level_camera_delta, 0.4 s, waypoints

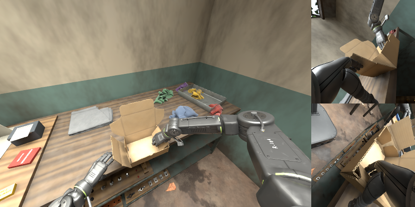R 43 582 384, 19 89 42, -92 31 -25, 80, tips 14 -7 103, 17 82 106, 4 89 105, -11 90 102, -24 88 86. L -221 544 232, 13 77 63, -39 62 -68, 81, tips 13 11 103, 18 -87 105, 3 -90 105, -10 -90 102, -24 -88 86. Base. Head -13 36. Camera 1413, 0 59 81, 100 0 0

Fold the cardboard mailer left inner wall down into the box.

R503509500500500499497t501500500i503494502m500500500r500500500l500500500 L528474542490526528500t501500500i501495498m500500499r500500500l500500500 B500500500
